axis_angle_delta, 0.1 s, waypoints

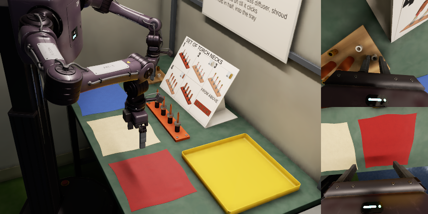R 400 -242 161, 0 0 -100, 49 -87 0, 110. L 392 453 37, 0 0 -100, -10 -100 0, 26. Base. Camera 550 -1287 970, -5 84 -54, 100 8 3

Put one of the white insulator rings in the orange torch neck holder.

right position: 0.0 0.0 0.0
left position: 0.1 0.1 -1.3; rotation: -0.29 0.41 -0.86 0.5
base: 0.1 0.0 0.0
